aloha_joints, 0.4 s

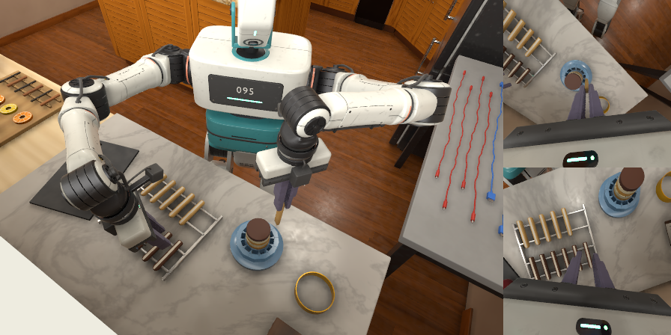R joints 104 20 -91 56 -67 102 -89, 541 -122 991, -17 18 -97, 78 63 -2, 27. L joints 122 30 -96 88 -62 101 -92, 449 137 1068, 0 0 -100, -48 88 0, 9. Torso joints 287. Base. Camera 812 98 1618, -63 -6 -77, -15 99 5
[2.134, 0.529, -1.672, 1.541, -1.084, 1.767, -1.607, 0.07, 1.814, 0.351, -1.585, 0.982, -1.161, 1.780, -1.551, 0.21, 0.287, 0.000, 0.000, 0.000]

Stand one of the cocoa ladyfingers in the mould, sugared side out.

[2.052, 0.535, -1.696, 1.618, -1.150, 1.672, -1.567, 0.05, 1.739, 0.285, -1.600, 0.918, -1.259, 1.772, -1.992, 0.21, 0.287, 0.000, 0.000, 0.000]
